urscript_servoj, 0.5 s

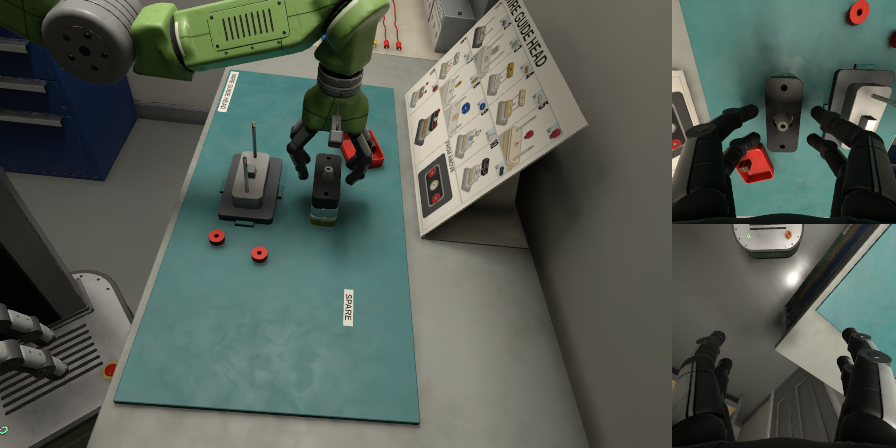R joints -33 19 59 32 125 141 68, 522 92 190, 0 0 -100, 0 100 0, 126, tips 18 -74 147, 18 74 147, -18 74 147, -18 -74 147. L joints 52 13 35 60 126 139 126, 383 583 96, 0 0 -100, -63 -78 0, 58, tips 18 37 147, 18 -37 147, -18 -37 147, -18 37 147. Torso joints 820. Base. Camera 774 241 580, -46 45 -77, 60 80 11
servoj([-0.5798, 0.3290, 1.0230, 0.5583, 2.1862, 2.4619, 1.1953]) # right
rq_move(0) # right
set_thumb([0.018, -0.074, 0.147]) # right
set_index([0.018, 0.074, 0.147]) # right
set_middle([-0.018, 0.074, 0.147]) # right
set_ring([-0.018, -0.074, 0.147]) # right
servoj([0.9063, 0.2279, 0.6115, 1.0543, 2.2076, 2.4319, 2.1920]) # left
rq_move(138) # left
set_thumb([0.018, 0.037, 0.147]) # left
set_index([0.018, -0.037, 0.147]) # left
set_middle([-0.018, -0.037, 0.147]) # left
set_ring([-0.018, 0.037, 0.147]) # left
set_torso([0.820])
set_base([0.000, 0.000, 0.0000])

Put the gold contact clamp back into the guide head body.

servoj([-0.5796, 0.3280, 1.0243, 0.5586, 2.1859, 2.4623, 1.1947]) # right
servoj([0.9060, 0.2758, 0.4123, 1.0558, 2.3852, 2.1663, 2.3699]) # left
rq_move(137) # left
set_thumb([0.019, 0.037, 0.147]) # left
set_base([0.000, 0.000, 0.0003])
